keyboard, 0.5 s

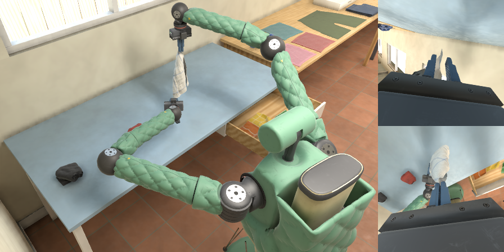R -51 791 1546, 0 100 0, 90 0 44, 2. L -103 1114 1513, -4 26 97, -100 0 -4, 24. Base. Camera 2031, -1 66 75, 100 1 0

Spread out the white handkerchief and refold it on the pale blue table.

R> z3 L> f1 w4
